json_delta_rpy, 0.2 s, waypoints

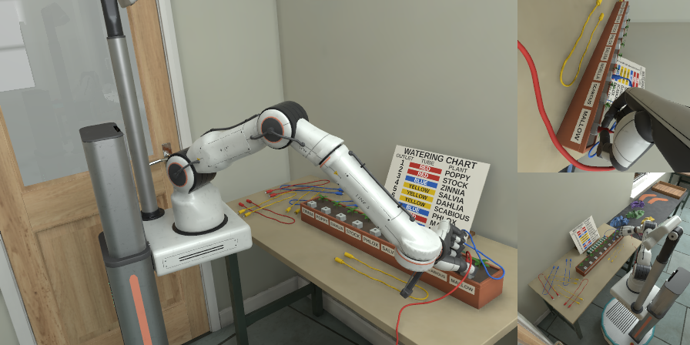R 635 -490 899, 79 -28 -55, 34 94 0, 0, tips 21 55 155, 26 82 158, 9 64 89, -14 61 80, -32 60 73. Base. Camera -225 -1194 1558, 36 87 -33, 91 -41 -10

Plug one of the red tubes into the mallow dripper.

{"arm": {"position": {"x": -2.6, "y": -1.0, "z": -4.0}, "rotation": {"roll": 0.1, "pitch": 0.3, "yaw": 0.0}, "thumb": {"thumb_x": 7.7, "thumb_y": 26.6, "thumb_z": -16.6}, "index": {"index_x": 5.0, "index_y": -26.8, "index_z": -18.0}, "middle": {"middle_x": 0.0, "middle_y": 0.0, "middle_z": -0.1}, "ring": {"ring_x": -0.3, "ring_y": -0.7, "ring_z": -0.1}, "little": {"little_x": 0.5, "little_y": 0.1, "little_z": 0.0}}, "base": {"forward": -0.2, "left": 0.5, "turn_left": 0.0}}
